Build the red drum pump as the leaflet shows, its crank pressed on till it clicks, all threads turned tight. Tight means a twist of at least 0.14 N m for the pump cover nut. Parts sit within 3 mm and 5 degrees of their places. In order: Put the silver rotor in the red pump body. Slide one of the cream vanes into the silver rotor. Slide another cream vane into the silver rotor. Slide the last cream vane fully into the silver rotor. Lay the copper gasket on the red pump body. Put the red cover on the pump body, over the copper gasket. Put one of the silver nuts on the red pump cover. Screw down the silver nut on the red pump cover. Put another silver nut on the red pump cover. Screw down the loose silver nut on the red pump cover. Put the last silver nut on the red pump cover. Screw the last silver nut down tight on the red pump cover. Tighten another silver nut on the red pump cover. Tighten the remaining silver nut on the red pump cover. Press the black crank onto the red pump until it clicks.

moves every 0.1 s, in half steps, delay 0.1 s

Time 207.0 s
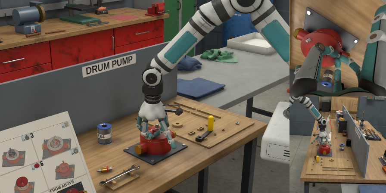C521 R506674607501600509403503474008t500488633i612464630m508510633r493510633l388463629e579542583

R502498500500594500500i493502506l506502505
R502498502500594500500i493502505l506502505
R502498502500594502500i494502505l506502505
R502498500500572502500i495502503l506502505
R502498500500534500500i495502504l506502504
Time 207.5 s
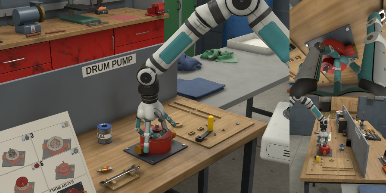C521 R507674607507600505420503560009t500488632i602467638m508510633r493510633l396466636e577544585

R502498500500508500500
Ri496501503l501500501
Ri500500499l503501502
Rt500503498m498497498r502497498l502501501
R502498500500498500500t500499500i502499499m500499500r501500500l501500500
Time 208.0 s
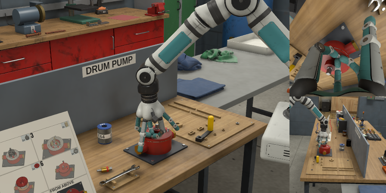C521 R507674607508600504430503571009t500488632i597469642m508510633r493510633l401468640e576545585

R502498500500476500500i503499498m500501500r500501500
R502498500500438502500m501501500r499501500l498499499
R502498500500414502500t500498500i503499498m501502500r499502500l498499499
R504498500500406500500m501501500
R504498502500406500500
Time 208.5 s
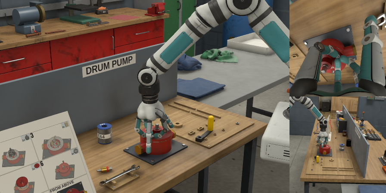C521 R506674607505600507408502538011t500487633i599468641m508511633r492511633l401468640e577544584

R502498502500406500500i506498495l493498495
R504500502500406500500i508497493l491497493
R504498500500406500500i507498495l491498493
R504498500500426500500l492498493
R502498502500464500500i505499496
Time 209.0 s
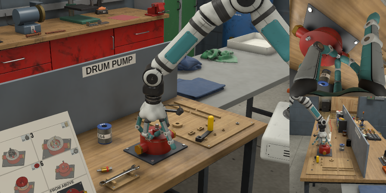C521 R507674607498600508413502451013t500486633i603466637m509512633r492512633l394465635e580542583

Ri505498495l496499496
Ri506498495l498499498
hold
R502498500500502500500t500503500m498497500r502497500
R502498500500504500500t500505500m497496500r503495500
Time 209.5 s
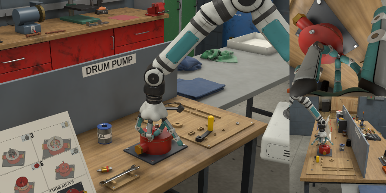C521 R506674607497600508422503438013t500486632i612464630m509512633r492512633l388464629e580541584

R502498502500526500500m497496500
R502498500500562500500t500499500
R502500500500586500500t500503497i499500501m497498497r502497497l501500501
R502502502500594500500t500504496i497501503m497498496r502497496l504501504
R502500502500596500500t500505496i496501504r502497496l506502505
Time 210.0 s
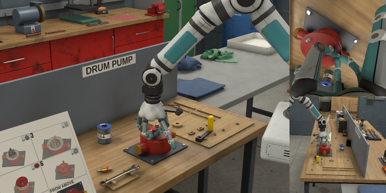C521 R506674607500600509403503474008t500487634i612463630m507509634r493509634l388463629e579542583

R502500502500596500500t500505496i495502504m497497497r502496496l506502505
R502500502500594502500t500506496i495502504l505502505
R502498502500594502500i495502504m496496496r503495496l506502505
R502498500500572500500t500507495i494502505l506502505
R502500500498534500500i494502504l506502504
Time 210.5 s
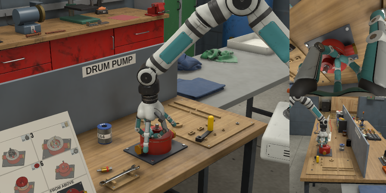C521 R507674607507600505420502560008t500487633i606466635m508509633r493510633l395466636e577544585

Rt500508494i494502504m495495495r504494495
hold
Ri494502504l504502503
Rt500504497i498501501m498497498r502497498l502501501
R502500500500498500500t500499500i502499499m500499500r501500500l499500500
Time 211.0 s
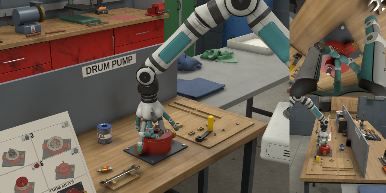C521 R507674607508600504430503572008t500488633i597469641m507509633r493510633l402468641e576545585

R502500500500476500500m500501500r500501500
R502500500500438500500t500499500i503499498m501501500r499501500
R504498500500412502500t500499500m501502500r499502500
R504498500500406502500t500498500m501502500l498499499
R504498502500406500500
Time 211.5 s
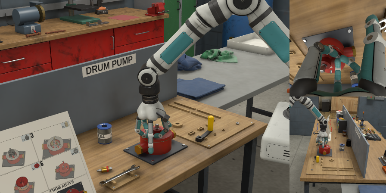C521 R506674607505600507405502530011t500486633i600468640m508511633r492511633l400468640e577544584

R502498502500406500500t500499500i506498495r499501500l493497494
R504498500500406500500i510497493l494498495
R504498500500404500500t500501500i510497492l493498495
R502498502500426500500i508497494l488496490
R502498502500466500500
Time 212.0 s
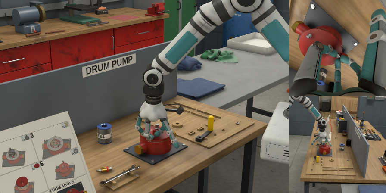C521 R507674607498600508417503445014t500485633i609465633m509512633r491512633l397467638e580542583

Ri503499497l492498493
hold
hold
R502498502500502500500t500504500m497497500r502496500
R502498502500510500500t500505500m497496500r503495500l499499498
R502498500500544502500t500505500m497496500
